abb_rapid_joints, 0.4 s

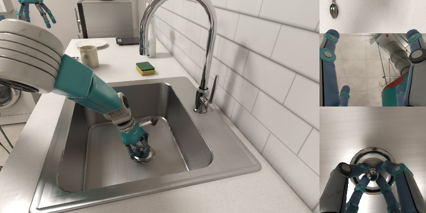R joints 82 106 -122 111 -118 37 44, 341 -611 23, 25 -26 -93, -96 5 -27, 19, tips 0 -16 123, 16 0 123, 0 16 123, -15 0 123. L joints 120 24 -69 70 -66 103 -14, 418 -29 379, 0 0 -100, 0 -100 0, 126, tips 0 73 123, 73 0 123, 0 -73 123, -73 0 123. Torso joints 367. Camera -59 -917 540, 72 43 -55, 52 -85 2
T_ROB_R: MoveAbsJ [81.5,105.8,-121.6,111.1,-118.4,37.4,44.3], vmax, fine, tool0;
T_ROB_R: g_MoveTo 18.7;
T_ROB_R: Set_thumb [0.0,-16.3,123.1];
T_ROB_R: Set_index [15.9,0.0,123.2];
T_ROB_R: Set_middle [0.0,15.8,122.8];
T_ROB_R: Set_ring [-15.5,0.0,123.2];
T_ROB_L: MoveAbsJ [119.7,24.0,-69.1,70.2,-65.6,103.3,-13.7], vmax, fine, tool0;
T_ROB_L: g_MoveTo 126.1;
T_ROB_L: Set_thumb [0.0,72.7,123.1];
T_ROB_L: Set_index [72.8,0.0,123.1];
T_ROB_L: Set_middle [0.0,-72.8,123.1];
T_ROB_L: Set_ring [-72.8,0.0,123.1];
Set_torso [366.7];

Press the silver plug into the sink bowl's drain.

T_ROB_R: MoveAbsJ [82.2,107.0,-120.9,111.9,-117.4,38.6,42.9], vmax, fine, tool0;
T_ROB_R: g_MoveTo 30.2;
T_ROB_R: Set_thumb [0.0,-22.8,123.1];
T_ROB_R: Set_index [23.0,0.0,123.1];
T_ROB_R: Set_middle [0.0,23.1,122.8];
T_ROB_R: Set_ring [-22.8,0.0,123.2];
